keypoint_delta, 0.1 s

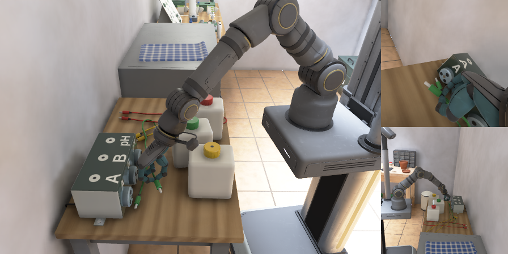R -88 535 532, 12 99 -3, -93 10 -34, 0, tips 15 30 91, 16 45 92, 5 37 53. Base. Camera 591, 0 57 82, 100 -1 0

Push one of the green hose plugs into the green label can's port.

R500498499503499505495500502t501506497i501494497m500500500 B500500500
